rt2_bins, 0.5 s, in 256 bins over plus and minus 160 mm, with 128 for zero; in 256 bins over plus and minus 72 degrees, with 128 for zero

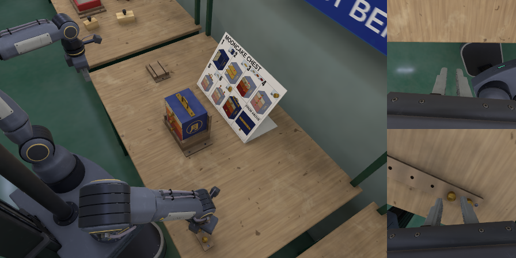R 242 -408 56, 0 0 -100, 17 -99 0, 33. L 362 269 261, 0 0 -100, -42 -91 0, 16. Base. Camera 27 -556 1023, 44 36 -82, 64 -77 0

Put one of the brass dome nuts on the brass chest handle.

0 128 128 109 127 128 128 255 128 128 128 128 128 128 218 128 128 128
